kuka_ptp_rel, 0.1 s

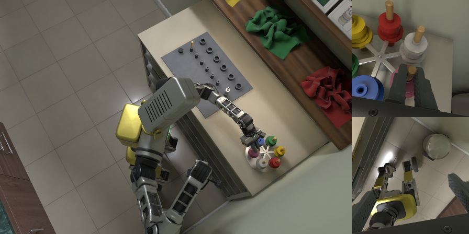R joints 141 49 -90 110 137 -112 71, 280 -189 473, 0 0 -100, 0 -100 0, 110. L joints 41 25 -38 90 -133 64 -5, 589 88 138, 55 -46 -70, -65 -76 -1, 12. Torso joints 464. Base. Camera 217 -345 1666, -7 32 -95, 97 24 1

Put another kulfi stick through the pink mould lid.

L: GRIP(0.2)
